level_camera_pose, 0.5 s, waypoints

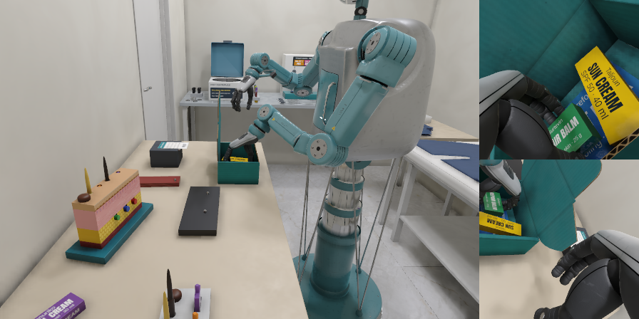R 24 293 1341, -1 100 1, -73 0 -68, 44, tips 15 17 124, 21 76 125, 4 76 126. L 9 456 1059, 0 99 -12, 100 0 3, 48, tips 15 -12 124, 21 -76 125, 4 -75 125. Base. Camera 1293, 1 37 93, 100 -3 0
R506573585499600501427500432044t500500500i500500500m500500500 L502614515500599488600500503048t500500500i500500500m500500500 B500500500

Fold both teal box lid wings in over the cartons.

R498569576494600501479500402038t500502500i500499499m500499500 L502609515500599488600500503064t500505500i500490500m500489500
